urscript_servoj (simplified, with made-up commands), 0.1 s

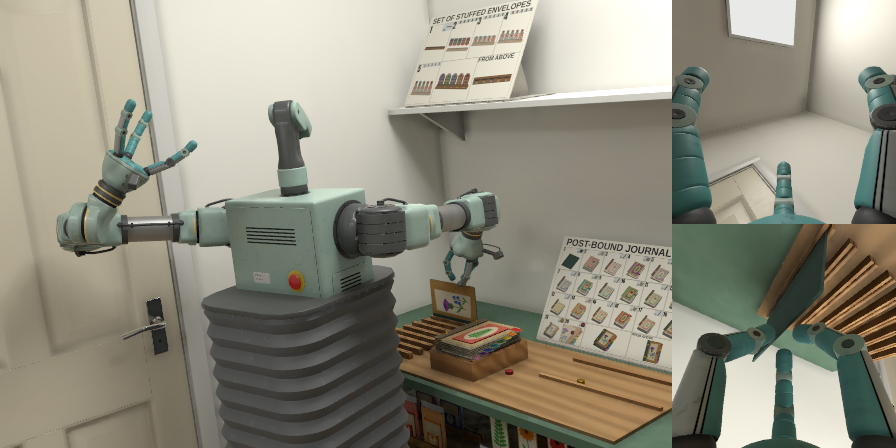R joints 86 7 -97 42 -91 75 23, 671 5 163, 10 41 -91, -97 24 0, 21, tips 0 -19 146, 16 9 147, -16 9 146. L joints 82 142 83 105 -82 86 -95, -262 80 720, 53 -39 75, 43 -64 -64, 142, tips 0 82 147, 71 -41 147, -71 -41 147. Torso joints 443. Base. Camera -1237 -1199 756, 74 64 -17, 64 -76 -11
right: servoj([1.4933, 0.1158, -1.6876, 0.7401, -1.5838, 1.3062, 0.4057])
right: rq_move(218)
right: set_thumb([0.000, -0.019, 0.146])
right: set_index([0.016, 0.009, 0.147])
right: set_middle([-0.016, 0.009, 0.146])
left: servoj([1.4368, 2.4856, 1.4488, 1.8392, -1.4367, 1.5076, -1.6555])
left: rq_move(0)
left: set_thumb([0.000, 0.082, 0.147])
left: set_index([0.071, -0.041, 0.147])
left: set_middle([-0.071, -0.041, 0.147])
set_torso([0.443])
set_base([0.000, 0.000, 0.0000])

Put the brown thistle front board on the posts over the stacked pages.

right: servoj([1.4649, 0.0796, -1.6854, 0.6779, -1.5807, 1.2939, 0.3791])
right: rq_move(235)
right: set_thumb([0.000, -0.014, 0.146])
right: set_index([0.011, 0.007, 0.146])
right: set_middle([-0.012, 0.007, 0.146])
set_base([0.000, 0.000, 0.0003])
